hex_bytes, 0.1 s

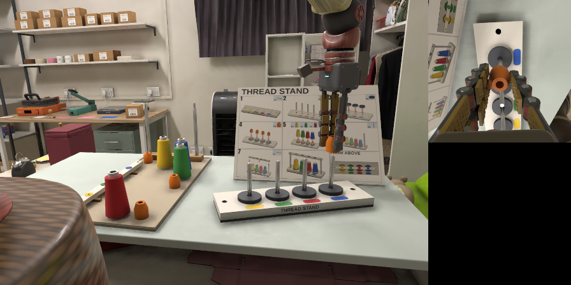R 280 186 704, 0 100 0, 14 0 -99, 30. Base. Camera 1142, -1 25 97, 100 3 0

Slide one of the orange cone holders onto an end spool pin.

80280483B800800800CE4800800800
